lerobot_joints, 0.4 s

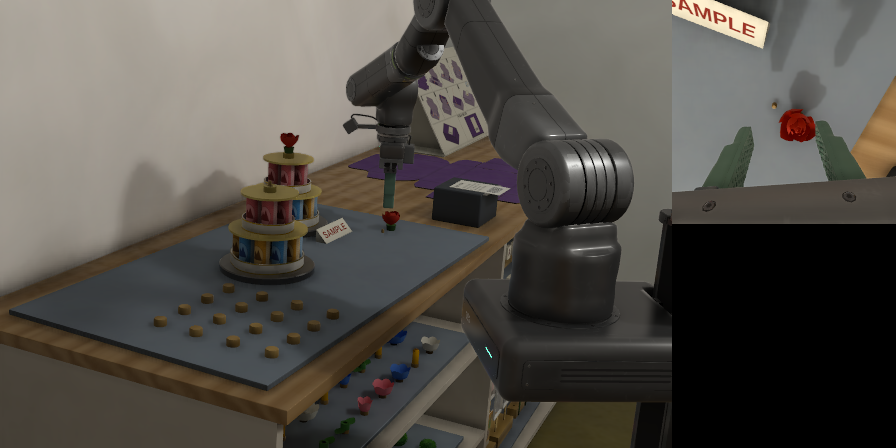R joints 72 67 48 0 65 -63, 204 -670 80, 0 1 -100, -16 -99 -1, 54. Torso joints 474. Base. Camera 524 1281 595, -11 -95 -28, -99 9 5
{"j1.pos": 72.4, "j2.pos": 66.6, "j3.pos": 48.1, "j4.pos": 0.0, "j5.pos": 65.5, "j6.pos": -63.4, "grip.pos": 49, "t1.pos": 474.4, "forward.pos": 0.0, "left.pos": 0.0, "turn_left.pos": 0.0}

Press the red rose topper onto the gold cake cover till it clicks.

{"j1.pos": 73.6, "j2.pos": 68.1, "j3.pos": 45.9, "j4.pos": -0.2, "j5.pos": 65.9, "j6.pos": -64.6, "grip.pos": 49, "t1.pos": 474.4, "forward.pos": 0.0, "left.pos": 0.0, "turn_left.pos": 0.0}
